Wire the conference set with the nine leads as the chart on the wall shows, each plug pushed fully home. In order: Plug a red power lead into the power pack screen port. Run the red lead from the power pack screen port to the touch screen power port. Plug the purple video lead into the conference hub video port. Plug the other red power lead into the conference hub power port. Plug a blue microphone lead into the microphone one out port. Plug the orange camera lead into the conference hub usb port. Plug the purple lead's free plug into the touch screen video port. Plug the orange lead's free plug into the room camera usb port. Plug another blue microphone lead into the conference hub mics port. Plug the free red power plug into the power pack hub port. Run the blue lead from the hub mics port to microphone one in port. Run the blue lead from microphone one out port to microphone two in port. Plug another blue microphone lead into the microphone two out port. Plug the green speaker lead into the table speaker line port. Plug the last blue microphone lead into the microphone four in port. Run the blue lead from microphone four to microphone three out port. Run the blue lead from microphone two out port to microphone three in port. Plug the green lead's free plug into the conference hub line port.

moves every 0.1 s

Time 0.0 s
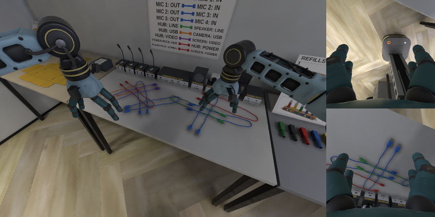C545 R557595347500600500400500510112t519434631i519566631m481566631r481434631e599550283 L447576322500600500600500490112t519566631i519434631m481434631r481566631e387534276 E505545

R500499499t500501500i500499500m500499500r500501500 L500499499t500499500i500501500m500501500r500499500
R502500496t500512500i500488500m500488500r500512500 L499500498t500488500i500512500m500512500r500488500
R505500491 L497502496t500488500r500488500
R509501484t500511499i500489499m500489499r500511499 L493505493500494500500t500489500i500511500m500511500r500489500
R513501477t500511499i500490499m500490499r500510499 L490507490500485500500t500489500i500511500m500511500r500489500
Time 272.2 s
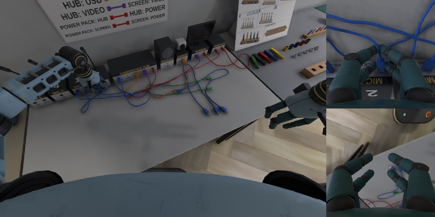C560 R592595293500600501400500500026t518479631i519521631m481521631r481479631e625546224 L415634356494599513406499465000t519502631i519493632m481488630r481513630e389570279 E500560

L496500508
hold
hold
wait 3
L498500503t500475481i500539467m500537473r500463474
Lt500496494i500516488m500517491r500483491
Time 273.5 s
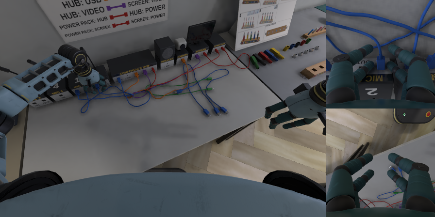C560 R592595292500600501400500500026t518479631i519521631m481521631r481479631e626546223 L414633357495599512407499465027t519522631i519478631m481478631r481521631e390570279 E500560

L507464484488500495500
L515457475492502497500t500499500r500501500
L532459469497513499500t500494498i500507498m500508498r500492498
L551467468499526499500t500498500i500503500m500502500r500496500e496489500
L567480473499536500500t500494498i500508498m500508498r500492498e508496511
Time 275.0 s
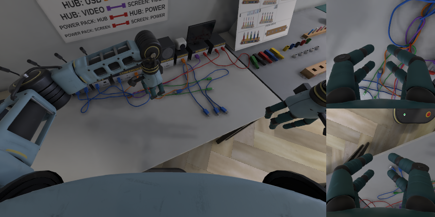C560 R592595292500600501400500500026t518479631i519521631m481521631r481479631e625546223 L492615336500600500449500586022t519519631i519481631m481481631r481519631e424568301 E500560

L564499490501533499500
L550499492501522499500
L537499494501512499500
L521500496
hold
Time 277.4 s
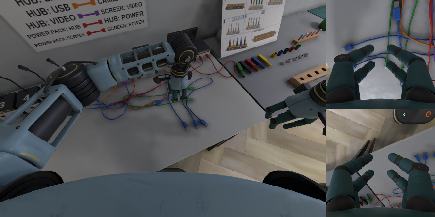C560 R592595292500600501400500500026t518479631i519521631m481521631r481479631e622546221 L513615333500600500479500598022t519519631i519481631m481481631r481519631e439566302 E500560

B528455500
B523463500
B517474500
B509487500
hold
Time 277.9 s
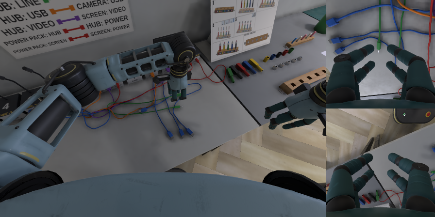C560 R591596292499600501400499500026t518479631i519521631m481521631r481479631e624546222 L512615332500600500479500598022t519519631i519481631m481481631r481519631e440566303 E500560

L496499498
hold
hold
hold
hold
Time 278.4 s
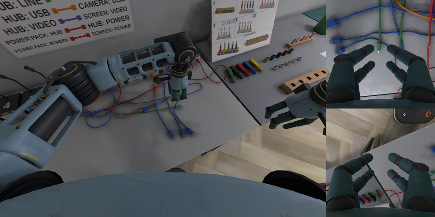C560 R592595292499600501400499500026t518479631i519521631m481521631r481479631e625546223 L513615333500600500479500598022t519519631i519481631m481481631r481519631e442566304 E500560

hold
L498500498
L499508498500501500500
L500517499500503500500
L501526498500504500500
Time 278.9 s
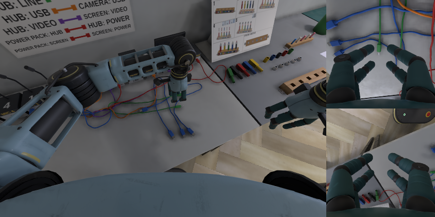C560 R592595292500600501400500500026t518479631i519521631m481521631r481479631e625546223 L513619333500600500481500598022t519519631i519481631m481481631r481519631e442567304 E500560

L501532498500505500500
L501536497500505500500
L500537498500505500500
L500536498
L499532498501502500500
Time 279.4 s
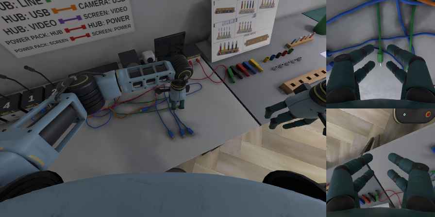C560 R592595292500600501400500500026t518479631i519521631m481521631r481479631e625546223 L514634332500600500488500599022t519519631i519481631m481481631r481519631e444573302 E500560

L499522498
L499511499t500494500i500505500m500505500r500495500
hold
Lt500494500i500505500m500505500r500495500
Lt500494500i500506500m500505500r500495500
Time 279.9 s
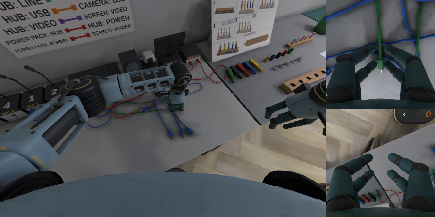C560 R592595292500600501400500500026t518479631i519521631m481521631r481479631e625546223 L514638332500600500488500599013t519513631i519484631m481486631r481515631e445575301 E500560

Lt500494500i500506500m500505500r500495500
Lt500494500i500506500m500501500r500499500
Lt500494500i500507500r500500499
Lt500494499i500507499m500500499r500500499
Lt500494499i500507499
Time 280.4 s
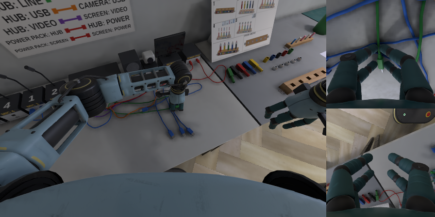C560 R592595292500600501400500500026t518479631i519521631m481521631r481479631e625546224 L514638332500600500488500599001t519505632i519488632m481486631r481514631e445575301 E500560

Lt500487493i500521490m500521491r500480492
Lt500476484i500538475m500537477r500464478
Lt500468474i500547458m500545462r500455462
hold
L499499499i500546460
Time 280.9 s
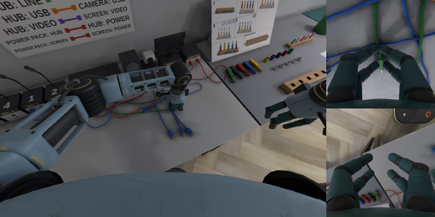C560 R592595292500600501400500500026t518479631i519521631m481521631r481479631e625546223 L514638332500600500488500599000t519503631i519490631m481490630r481511630e445575301 E500560

L499496499i500545460m500543463r500456463
L499491499
L499486499
L500480499
L500477499
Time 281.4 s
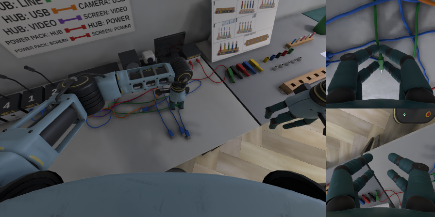C560 R592595292500600501400500500026t518479631i519521631m481521631r481479631e625546223 L514633332500600501488499599000t519503631i519490631m481490630r481512631e444573301 E500560

L500479499
L499484499
L499490499
Lt500469476
hold
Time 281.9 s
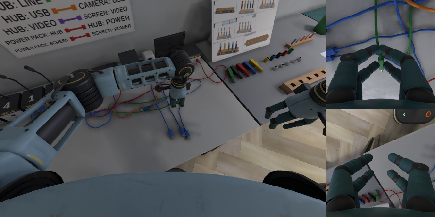C560 R592595292500600501400500500026t518479631i519521631m481521631r481479631e625546223 L514628332500600501488499599000t519503631i519490631m481490630r481512631e443571302 E500560

hold
hold
hold
hold
hold
hold
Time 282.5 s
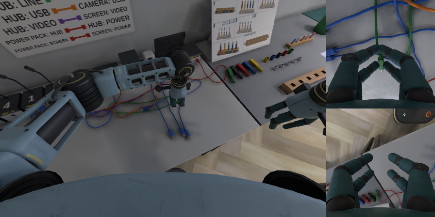C560 R592595292500600501400500500026t518479631i519521631m481521631r481479631e625546223 L514628332500600500488499599000t519502630i519492631m481490630r481512631e443571302 E500560

Lt500471477i500543461
hold
hold
L498499495499505500500
L495498489499512500500
L491497479499522500500
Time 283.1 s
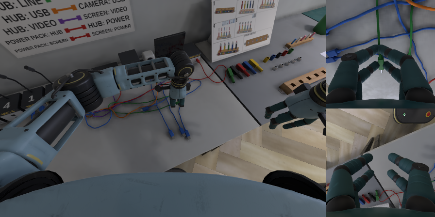C560 R592595292500600501400500500026t518479631i519521631m481521631r481479631e625546223 L514628331500600500493500600000t519500629i519492631m481490630r481512631e442571302 E500560

L488496470500531499500
L484496462500539500500
L482496456500546500500
L479497453499550500500
L476498453499552500500
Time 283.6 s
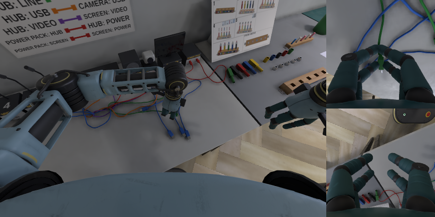C560 R592595292500600501400500500026t518479631i519521631m481521631r481479631e625546223 L508627317500600501542499591000t519500629i519492631m481491630r481512631e432570302 E500560

L474500454499553501500
L472502454499553501500
L470506456499553501500
L469511458499553501500
L472517464499548500500
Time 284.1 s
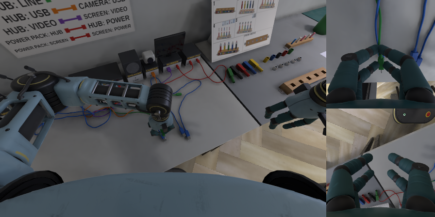C560 R592595292500600501400500500026t518479631i519521631m481521631r481479631e625546223 L496628296500600501596500527000t519500629i519492631m481491630r481512631e420569300 E500560

L477523471499541500500t499473479
L484525480499528500500
L491523489499515501500
L496516494
L498508498500501500500
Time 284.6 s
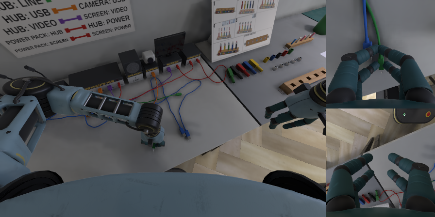C560 R592595292500600501400500500026t518479631i519521631m481521631r481479631e625546223 L490638288499600499599501487000t518500629i519492631m481491630r481512631e415571298 E500560

hold
hold
L499500499
Lt500473479
hold
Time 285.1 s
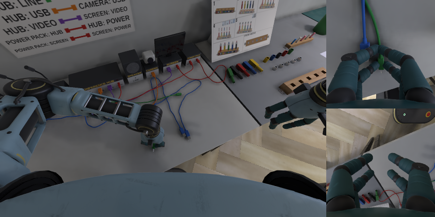C560 R592595292500600501400500500026t518479631i519521631m481521631r481479631e625546223 L490639288500600500599500488000t519500629i519492631m481491630r481512631e415571297 E500560

Lt500479484i500538470m500537471r500461471
Lt500498496i500516489m500516490r500482489
Lt500518502i500491500m500492500r500506500
Lt500523502i500484501m500485501r500512500
Lt500520503m500484502r500514501
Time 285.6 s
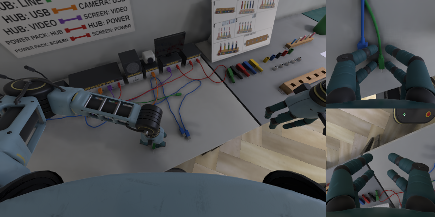C560 R592595292500600501400500500026t518479631i519521631m481521631r481479631e625546223 L490639288500600500599500488020t519520631i519483630m481481630r481519631e415571297 E500560

Lt500509501m500489501r500509501
Lm500496500r500503500
Lm500500499
Lm500501500
Li500499500
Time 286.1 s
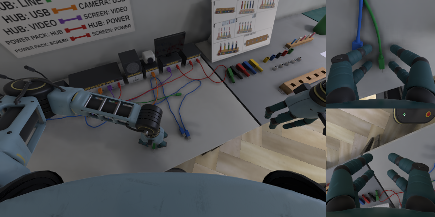C560 R592595292500600501400500500026t518479631i519521631m481521631r481479631e625546223 L490639288500600500599500488032t519525631i519477631m481475631r481524631e415571297 E500560

hold
L499499499
hold
hold
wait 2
L499495499
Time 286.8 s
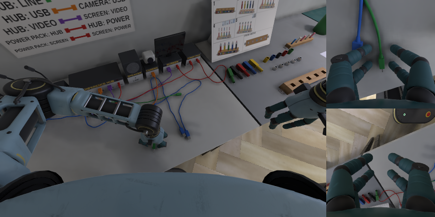C560 R592595292500600501400500500026t518479631i519521631m481521631r481479631e625546223 L489638288500600500599500488032t519525631i519476631m481475631r481524631e415571297 E500560

L499488499
L499480499
L500474499t500497500i500502500m500502500r500498500
L499474499t500495500i500504500m500505500r500496500
L499478499r500496500
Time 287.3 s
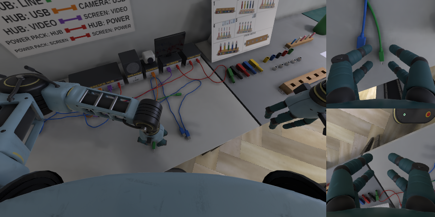C560 R592595292500600501400500500026t518479631i519521631m481521631r481479631e625546223 L490630288500600500599500488028t519522631i519478631m481477631r481523631e414568298 E500560

L499486500t500495498i500508498m500508498r500492498
Lt500499500i500501500m500501500r500499500
L499497499
L499499499i500498501r500502501
hold
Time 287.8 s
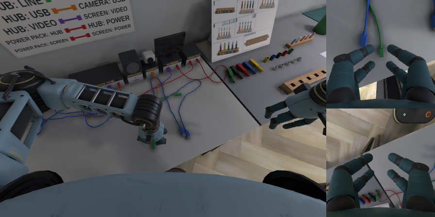C560 R592595292500600501400500500026t518479631i519521631m481521631r481479631e625546223 L489627288500600500599500488023t519519631i519481631m481481631r481520631e414566299 E500560

Rt500501500i500498500m500498500r500502500 Lt500502500i500498500m500498500r500502500
R495501502500502500500t500502500i500495499m500495499r500506499 L499495500501495499500i500498500m500498500r500502500
R489502507499505500500t500500501i500499500m500499500r500501500 L499488501501488499500
R480505514499509499500t500504499i500494498m500494498r500507498 L494479502501477500500
R472507520499513499500t500501500i500501500m500501500r500499500 L488473503500468500500
R465510526500516500500i500501501 L479470504500458500500
